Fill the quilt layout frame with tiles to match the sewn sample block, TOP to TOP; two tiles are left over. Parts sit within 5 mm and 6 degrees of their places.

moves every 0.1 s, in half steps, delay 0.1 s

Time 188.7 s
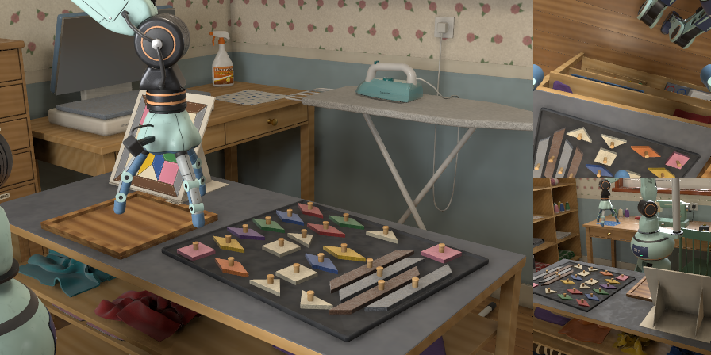C518 R462589510499600500445500583142t500418647i571541647m429541647e390478513

hold
R500502500
Re510488500
Re518474499
Re524468499
R502502501e524470499
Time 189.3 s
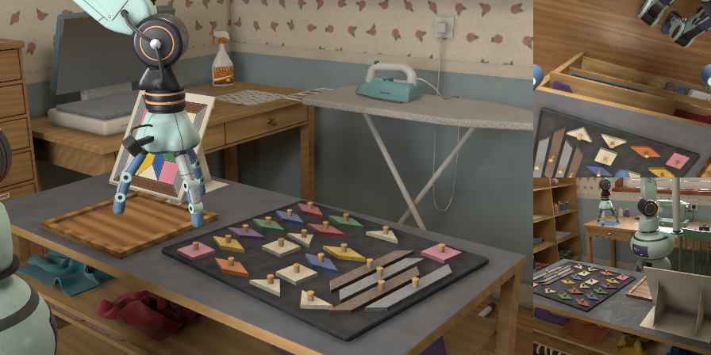C518 R462589510499600500445500583142t500418647i571541647m429541647e393473512

Re517476498
R498498499
hold
hold
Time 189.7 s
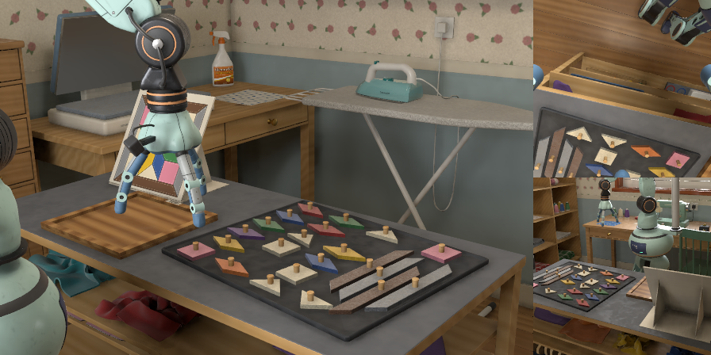C518 R462589510499600500445500583142t500418647i571541647m429541647e395470512

hold
hold
R504502501500502500500t500501500i499500500m501500500
R522512495500514500500t500512500i490494500m510494500
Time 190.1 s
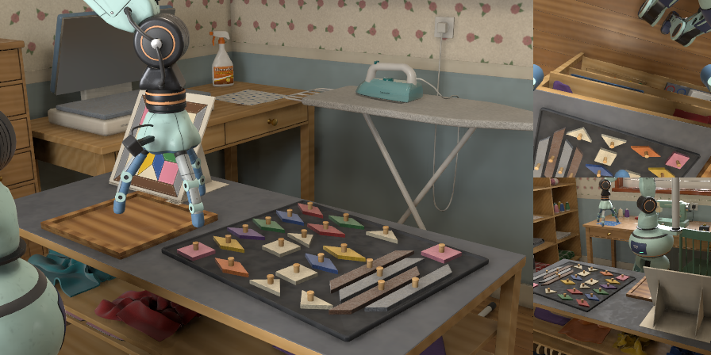C518 R462589510499600500445500583142t500418647i571541647m429541647e395470512

R544524490500530500500
R569534484500546500500t500510499i491495499m509495499
R588544481500556500500t500507499i491495499m509495499
R594548479498562499500t500506500i490495500m510495500
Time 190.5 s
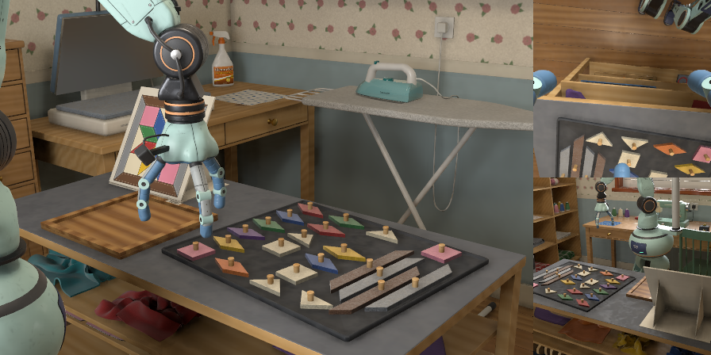C518 R473595508499600500469500595122t500431647i559534647m441534647e413474512

R594548479500564497500t500505500i490494500m510494500
R593548477500562497500t500506500i489494500m511494500
R596550477500562497500t500507500i490494500m510494500
R596548480500562497500t500508500i490494500m510494500
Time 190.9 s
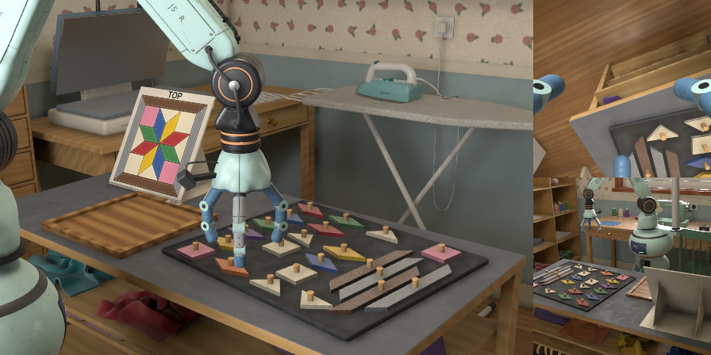C518 R494606503499600500516501599097t500439646i547527647m453527647e435484510

R594548479500562497500t500508500i490494500m510494500
R594548479500562497500t500509500i490494500m510494500
R594548479500562497500t500509500i490494500m510494500
R594548479500562497500t500511500i490494500m510494500
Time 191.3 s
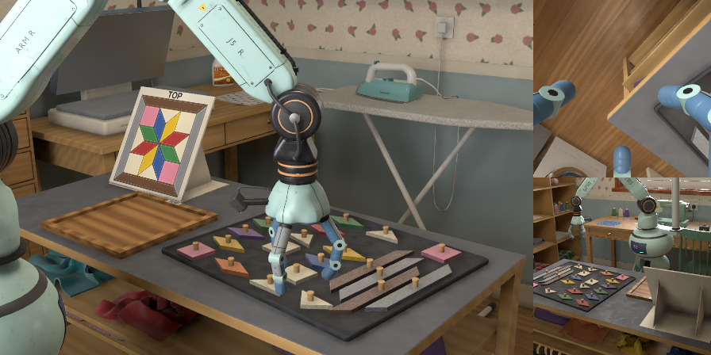C518 R512616499499600500554501584076t500448646i537521647m463521647e449494507

R594548479500562497500t500512500i490494500m510494500
R596548480501562498500t500512500i489494500m511494500
R594548479500560497500t500512500i490494500m510494500
R585542481500554497500t500512500i495497500m505497500
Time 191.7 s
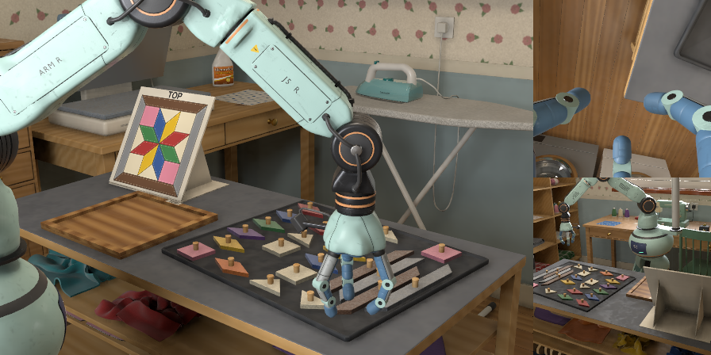C518 R533627494498600500587501550048t500462647i525514647m475514647e464512504

R571536485500546497500t500512500i496498500m504498500
R553526489500534497500t500501500i497499499m503498499
R535516492500522497500t500503498i492496497m508495497
R517506495500512497500t500501500i499499500m501499500
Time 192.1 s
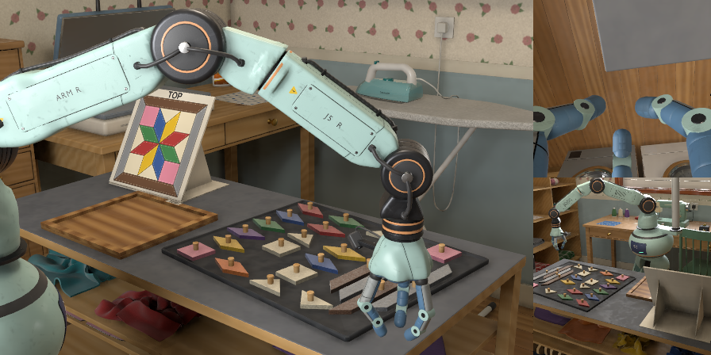C518 R549635491499600500599501516030t500473647i518511646m482510646e474531501

R504502498t500506499i496497499m504498499
Rt500507499i495497498m505497498
Rt500503501i502501501m498502501
Rt500500501i501500500m499501500 B501500501
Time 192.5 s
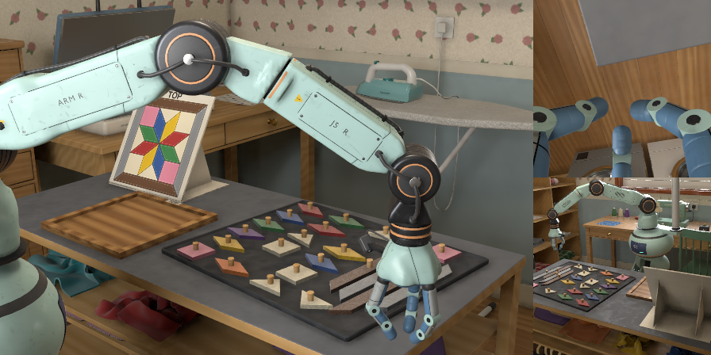C518 R550636490500600500599500512017t500480645i513507645m487507645e474532501

Rt500499501i505503502m495503502 B509502510
B522506527
R503502505500500500500 B537510544
R506504508 B547512555
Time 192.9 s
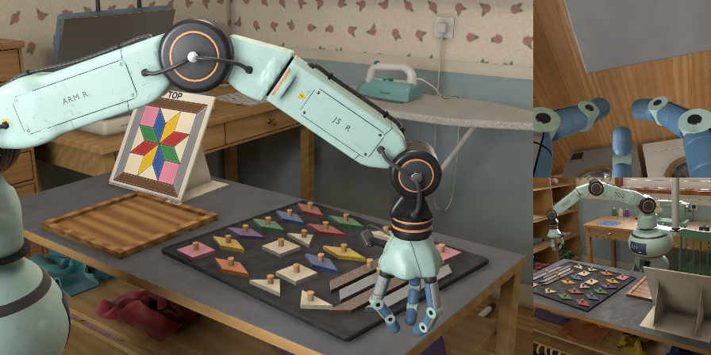C518 R555635503500600500598500518024t500479646i517510646m483510646e480531514

B551513560
B548513557
B540511548
B527507533
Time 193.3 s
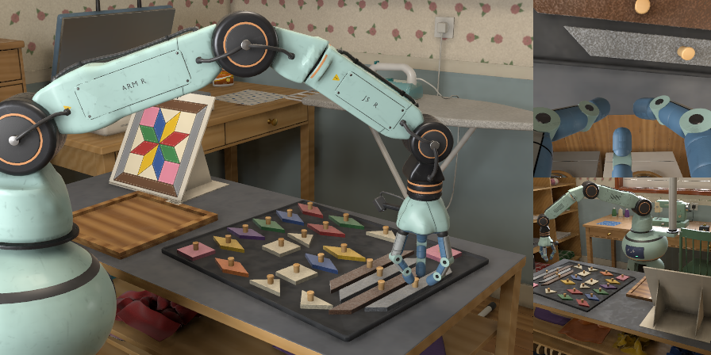C518 R568636550500600500594500535025t500479646i517510646m483510647e492531546

B512503515
hold
hold
hold
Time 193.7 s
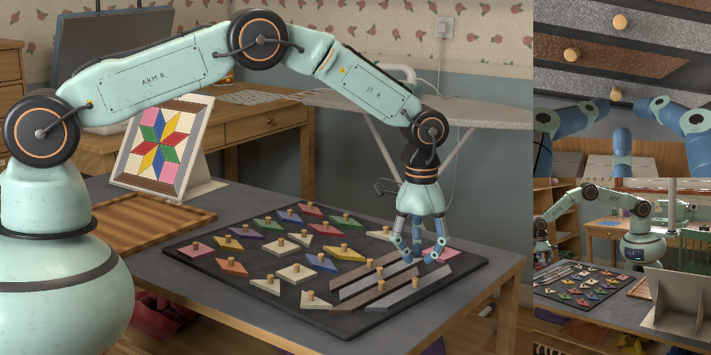C518 R569636561500600500592500539025t500479646i517510646m483510647e493532551

hold
hold
hold
hold
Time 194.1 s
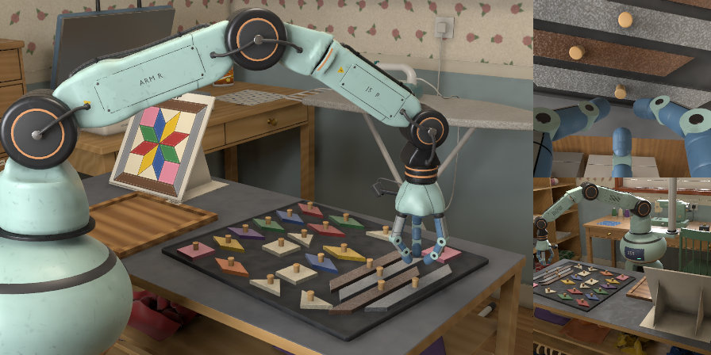C518 R569636561500600500592500538025t500479646i517510646m483510647e493531551

R497522500
R497542500
R497546500
R497538500
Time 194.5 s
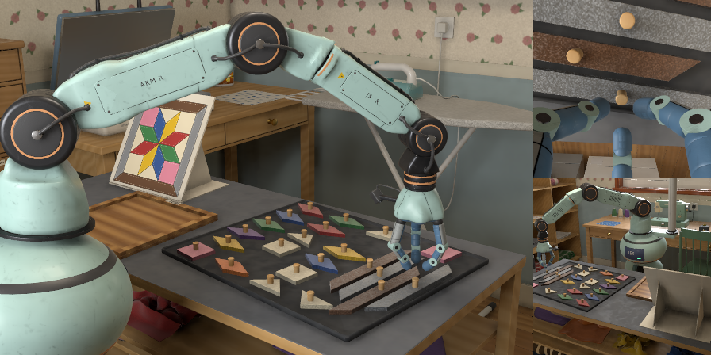C518 R569642561500600500592500539025t500479646i517510646m483510647e494535551

R497532500
R499524498t500505500i496498500m504497500
R502516499
R500510500t500505500i496497500m504497500
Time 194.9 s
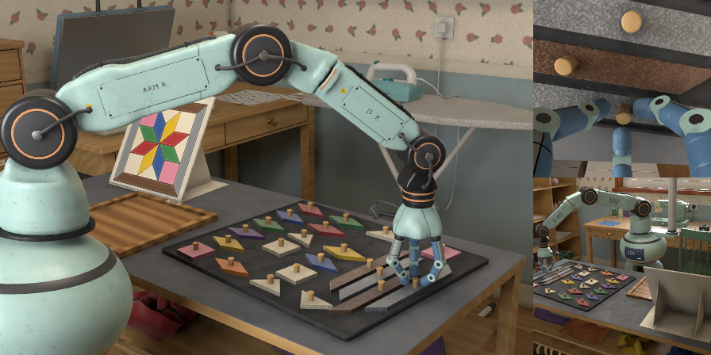C518 R568648561500600500592500539023t500480646i517510647m483510647e495538551

Rt500505500i496497500m505498500
Rt500501499i498499499m502499499
Rt500505498i493496497m507496497
Rt500501500i498499499m502499499
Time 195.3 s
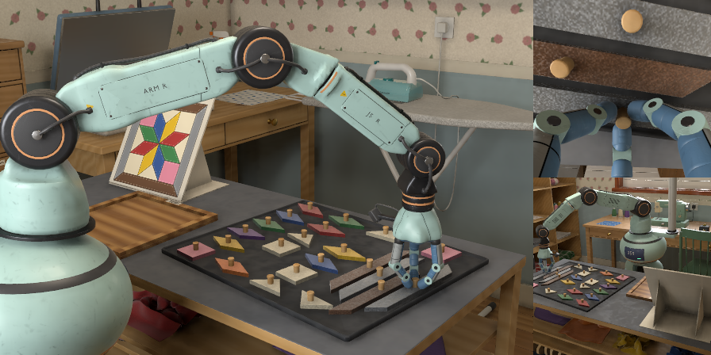C518 R568649561500600500592500539012t500486646i513507647m488507647e495539551

Rt500504499i494497498m506497498
Rt500506498i492496496m508496496
hold
R500494500
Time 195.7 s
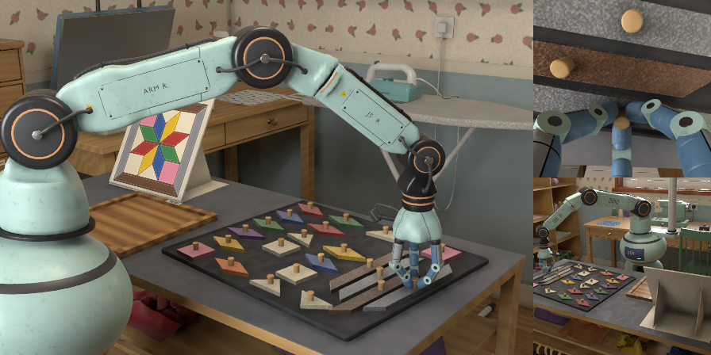C518 R568649561500600500592500539008t500487646i511506646m490506646e495539551

R498484501
R487466509
R469454522
R437460542500498500500
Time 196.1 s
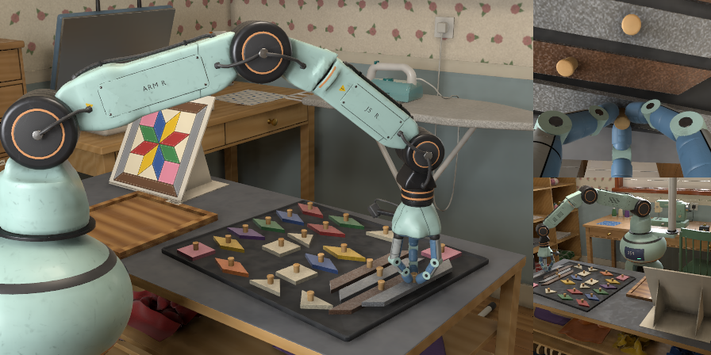C518 R567645561500600500592500539008t500488646i511506646m490506646e494535552

R408474561
R395486570
R392492572500498503500
R392494572500496503500
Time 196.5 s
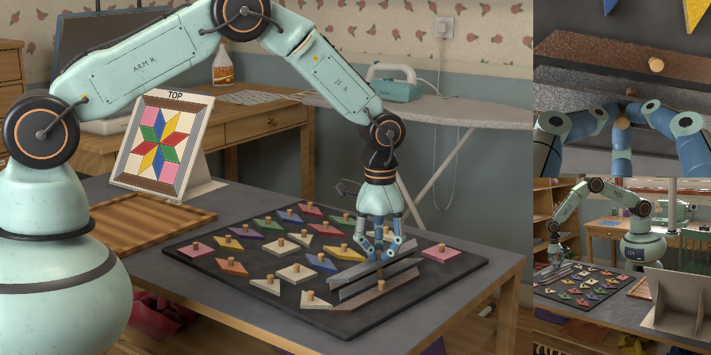C518 R550639574501600500592499539008t500488646i511506646m490506646e485519559

R392494572
R392494572501498502500
R395494570501498502500
R393496571501498502500
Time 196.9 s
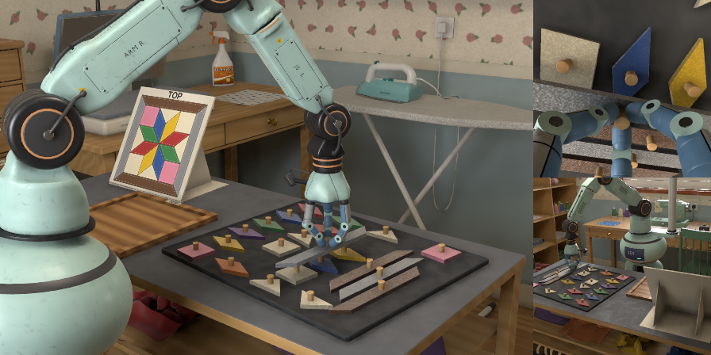C518 R526638589501600500591500541008t500488646i510506646m490506646e474508568

R393496571501498502500
R392496572501498502500
R395498573501496502500
R396498571
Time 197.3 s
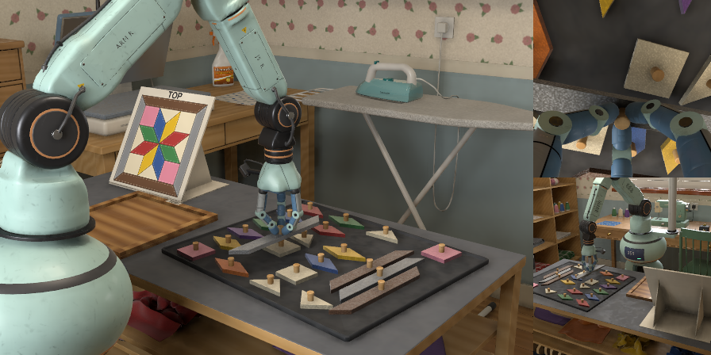C518 R502637605501600500590499543008t500488646i510506646m490506646e462502577

R396498571501498502500
R395498570
R393500571501498502500
R395502573
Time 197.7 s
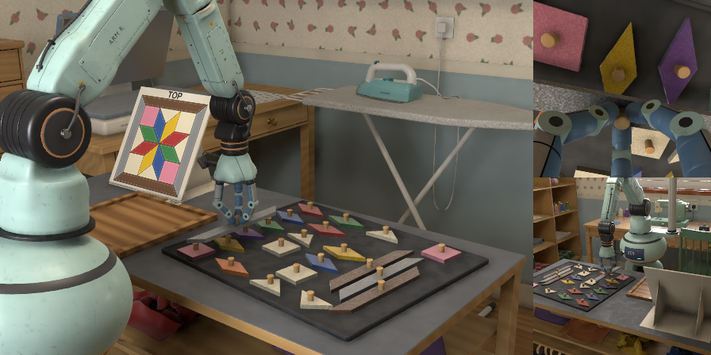C518 R479637621501600500590499544008t500488646i510506646m490506646e450499586

R395502573500498503500
R395502573500496503500
R395502573
R395502570501498502500
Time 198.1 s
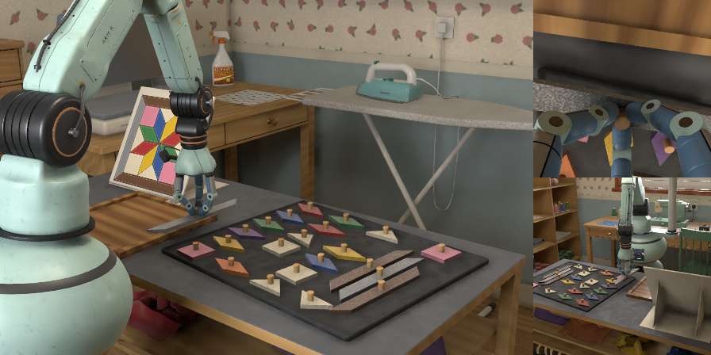C518 R456637637501600499589500546008t500488646i510506646m490506646e437500595

R395502573501498502500
R395504573501498502500
R395504573501496502500
R395504573
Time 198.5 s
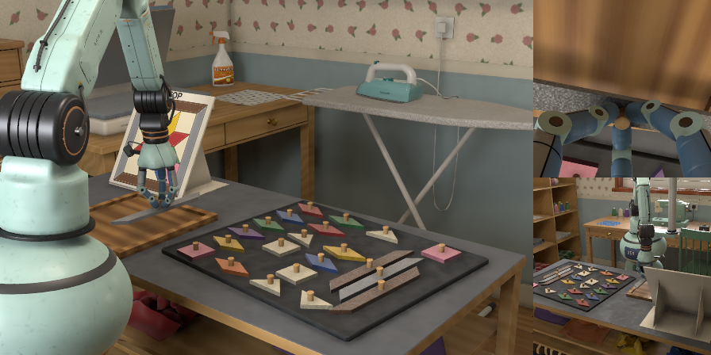C518 R432638653501600499588500547008t500488646i510506646m490506646e424503603

R395504573501498502500
R396506571502498503500t500506497i494496497m507497497
R396506571
R408504563501498502500
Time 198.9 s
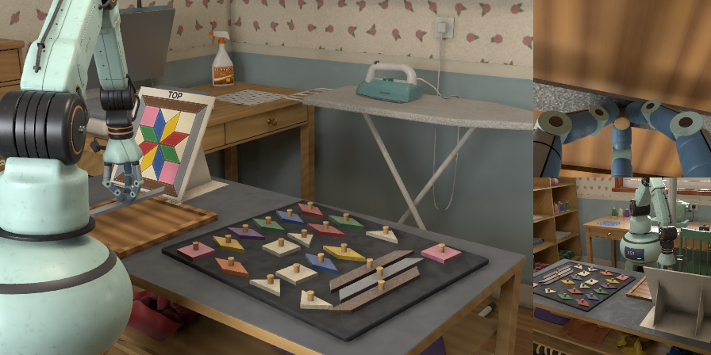C518 R408639669500600500587500549008t500488646i511506646m490506646e411511611

R422504553
R445504539501498502500
R464502526
R482500513
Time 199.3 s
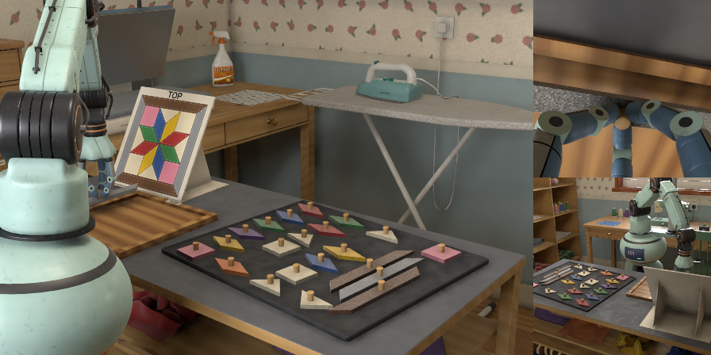C518 R390640681500600500586500550008t500488646i511506646m490506646e401520616

hold
hold
hold
R505502504500500497500
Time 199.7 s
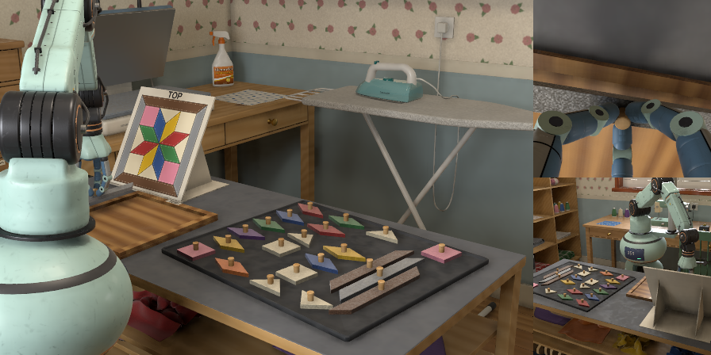C518 R389640682500600500586500551008t500488646i511506646m490506646e400520616

R510506507501500494500
R507516507
R502526503
R500526500
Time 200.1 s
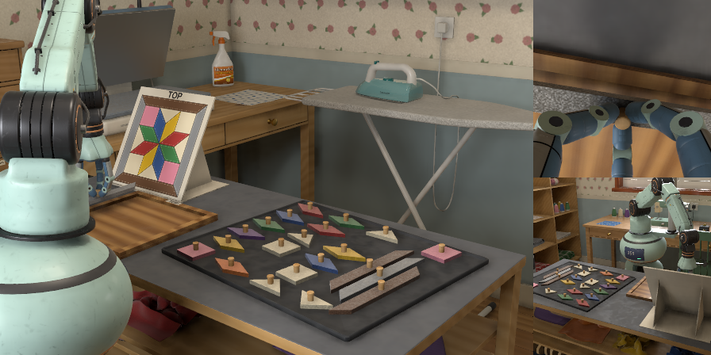C518 R390641683502600500586498551008t500488646i511506646m490506646e400522617

R502522499
R502520499
R500516500
R498510501
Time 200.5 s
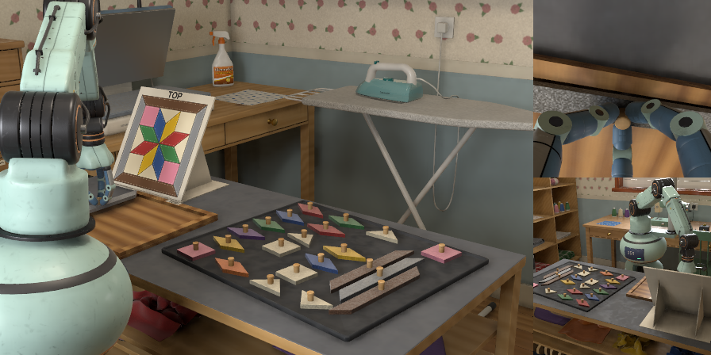C518 R391647683502600500586498550008t500488646i511506646m490506646e400526619

R498508501
R498506501
R498504501
hold
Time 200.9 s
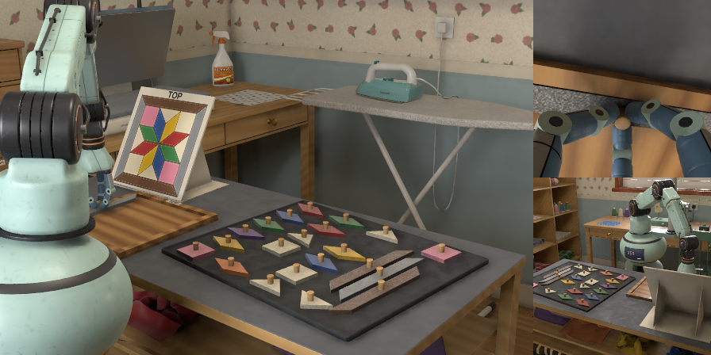C518 R390649683502600500586498550008t500488646i511506646m490506646e400527619

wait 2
Rt500504498i495497497m506498497
R498500501t500501499i498499499m502499499
R498498501t500499500i501501500m499501500
R498496501t500497500i503501500m497502500
R500494500t500495500i505502500m496502500
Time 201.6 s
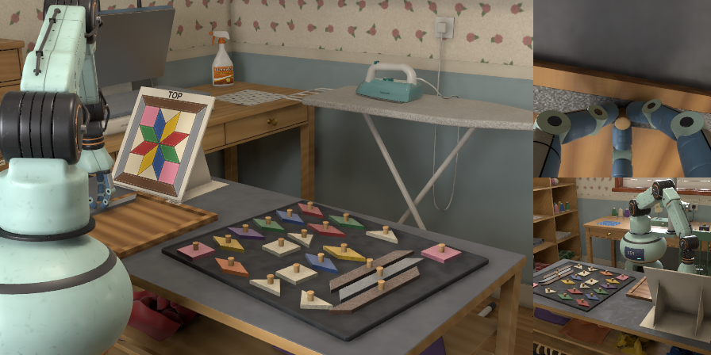C518 R390648684502600500586498551012t500487646i512507646m488507646e400527619

R500486500t500493500i506503500m493504500
R503478498i504503500m495503500
R516468488500502500500
R537460476
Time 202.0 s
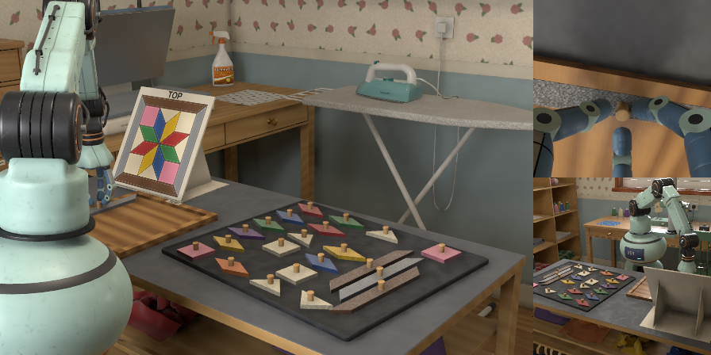C518 R391644683502600501587498550024t500480646i517510646m482510646e401523618

R569470456497504500500
R595486440497506500500
R607494433500506500500
R609492432500506500500
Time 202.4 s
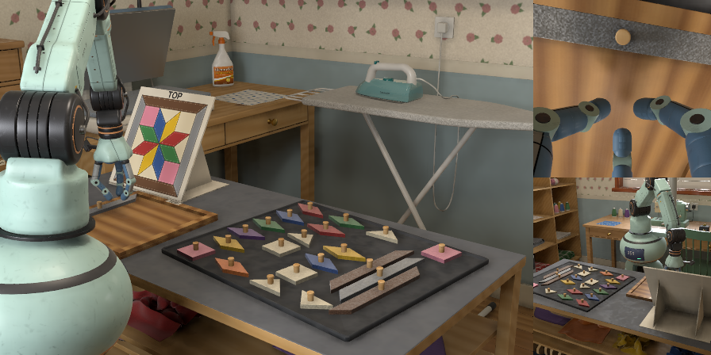C518 R410639671502600501588498547025t500480646i517510646m482511646e411512612

R608492431500506500500
R608494431499506498500
R609496432499506498500
R606496435497506500500
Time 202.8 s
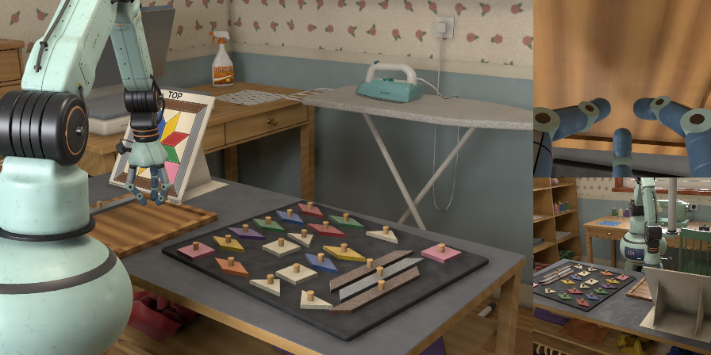C518 R434638656501600501590498543025t500480646i517510646m482511646e425505604

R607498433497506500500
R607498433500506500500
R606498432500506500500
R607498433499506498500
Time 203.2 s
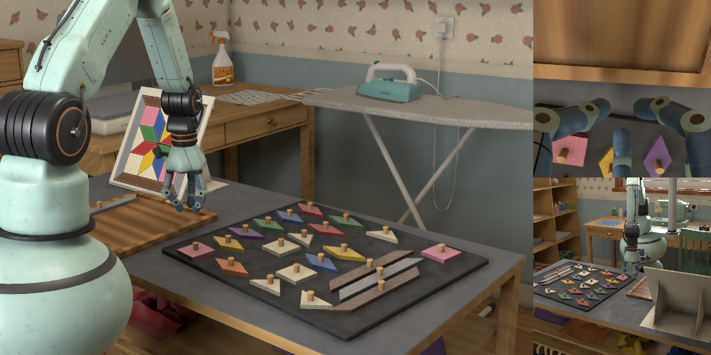C518 R455638643500600501592499539025t500480646i517510646m482511646e435502598

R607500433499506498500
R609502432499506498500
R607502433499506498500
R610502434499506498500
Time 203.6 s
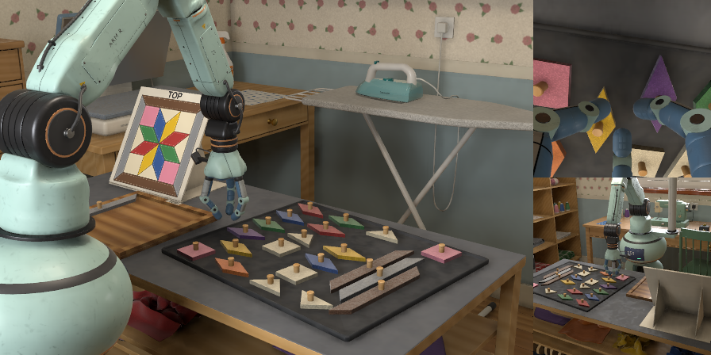C518 R482638626500600500594499535025t500480646i517510646m482511646e451502588

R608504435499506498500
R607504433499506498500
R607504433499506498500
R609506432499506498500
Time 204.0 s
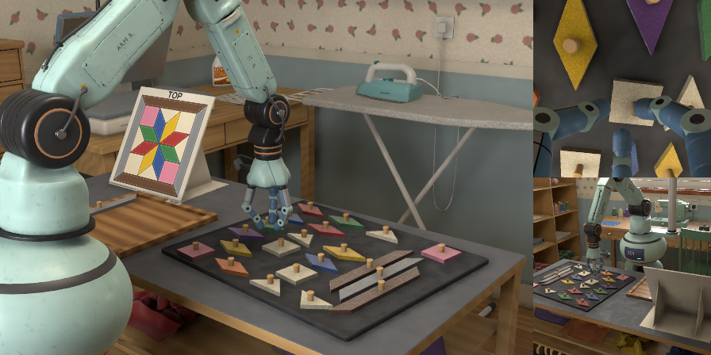C518 R503638613500600500595500531025t500480646i517510646m482511646e460504582

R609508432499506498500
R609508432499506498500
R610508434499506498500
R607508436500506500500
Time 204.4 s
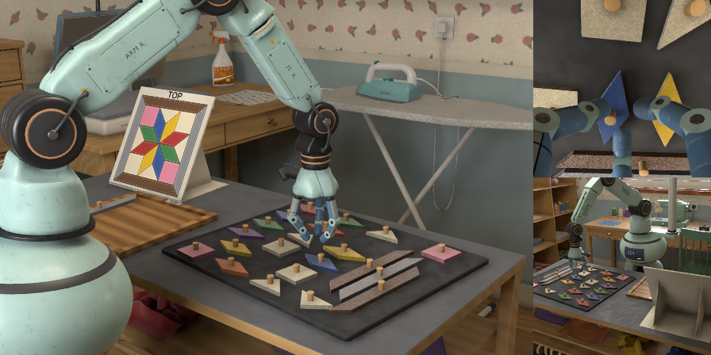C518 R530640596500600500597500526025t500480646i517510646m482511646e476513572

R594506443500506500500
R578506452499504498500
R556504465499504498500
R537502476
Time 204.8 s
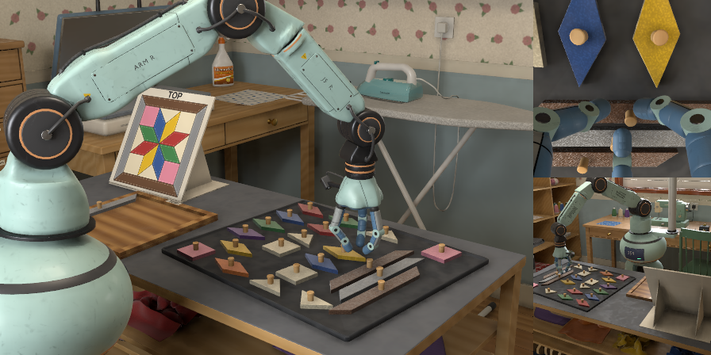C518 R546641586500600500597500523025t500480646i517510646m482511646e483520566

R519502489
hold
hold
hold
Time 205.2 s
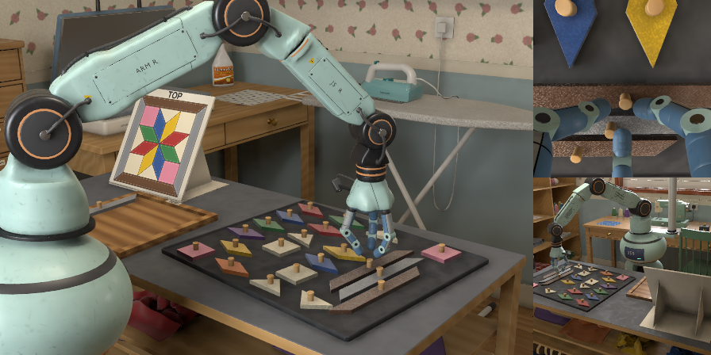C518 R550642584500600500598500522025t500480646i517510646m482511646e485523564

R501516502
R503532505
R503532505
R501524502t500503500i497498500m504498500
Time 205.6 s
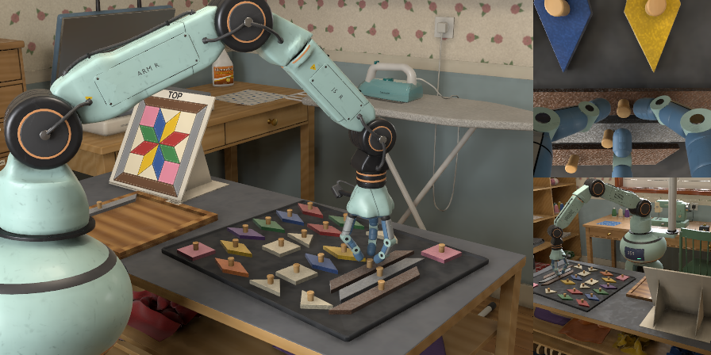C518 R550647584500600500598500522025t500480646i517510646m482511646e487527565

R500514500
R500508500t500503500i497498500m504498500
R500504500t500503500i497498500m504497500
Rt500503500i497498500m504497500
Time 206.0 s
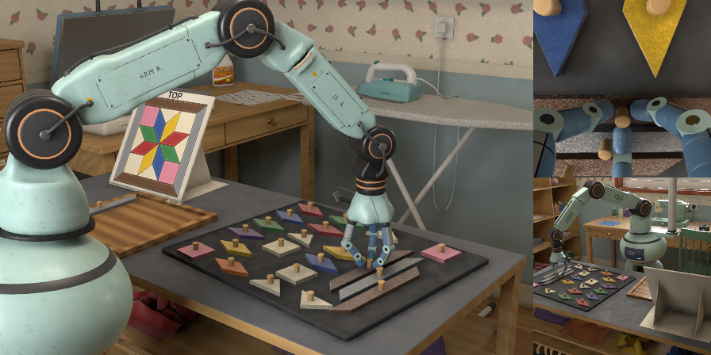C518 R550649584500600500598500522018t500483646i515508646m486509646e487528565

Rt500503500i497498500
Rt500503501i497498500
Rt500501500i497499499m503498499
Rt500504498i494496496m507496496
Rt500504497i493496496m508496496
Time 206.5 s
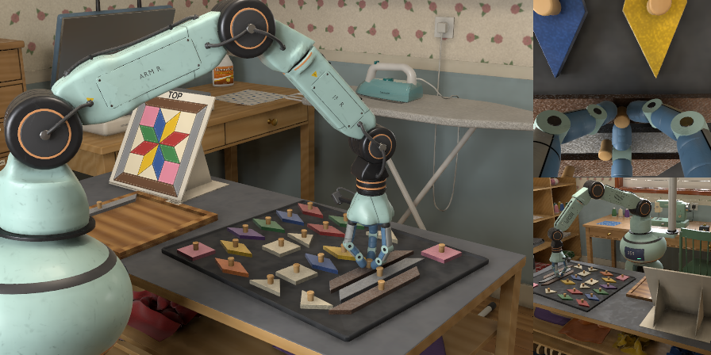C518 R550649584500600500598500522011t500486647i511507646m489506647e487528565

R500494500t500506497i493496496m508496496
R498484501i493496497
R489466508500496500500
R473454521500488500500
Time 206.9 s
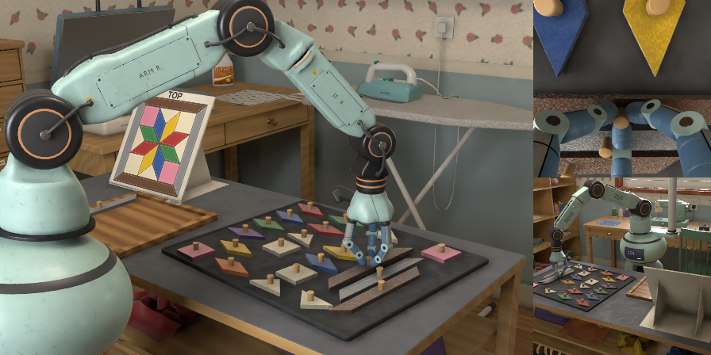C518 R550646585500600500597500522008t500487646i510506645m491505646e486525565

R445460547500476500500
R418474568500466500500
R405486580498460501500
R402492582498460501500
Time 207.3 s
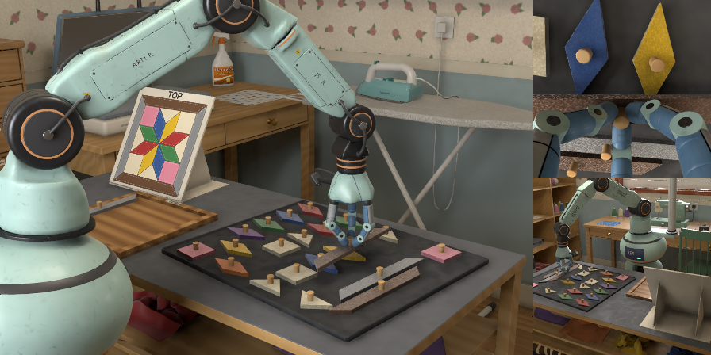C518 R536639596501600500591499542008t500487646i510506646m491505646e477515572

R403494581500460500500
R404494578501460502500
R404496578501460502500
R402496580501460502500
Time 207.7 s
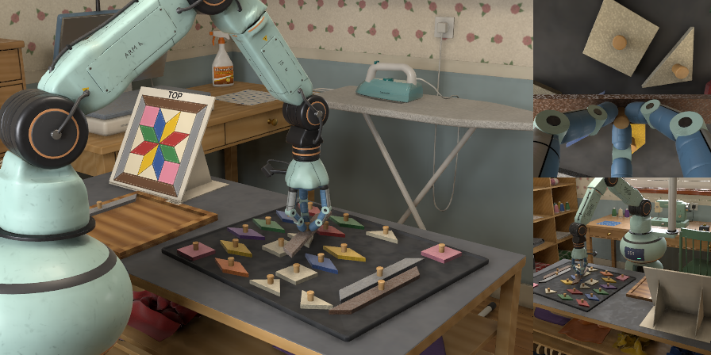C518 R517638612501600500577500564008t500487646i510506646m491505646e468510580

R405496580500460500500
R405498580500460500500
R402500580500462503500
R404500578500462503500
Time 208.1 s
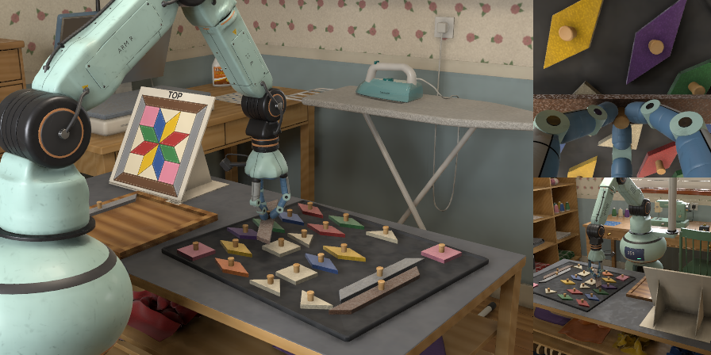C518 R493637632501600500550500586008t500487646i510506646m491505646e454507591

R405502580501462502500
R405504580501462502500
R405504580501460502500
R408504581501462502500i494496497m506495497
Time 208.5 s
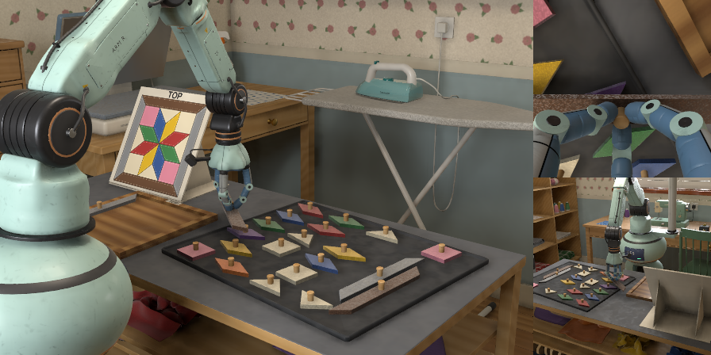C518 R475638647501600499527500596008t500487646i510506646m491505646e446509598

R407506583500462500500
R407506583500462500500
R410506584501462502500
R414508586501464502500
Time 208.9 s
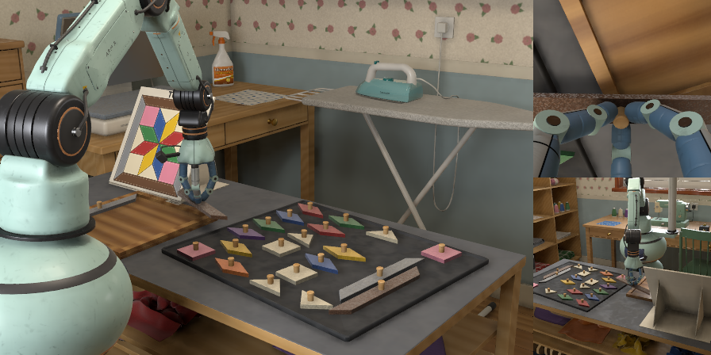C518 R451639668501600499494501600008t500487646i510506646m490505646e432516610

R424508579501468502500
R437508567503472500500
R456506549503480500500
R472502533501488502500
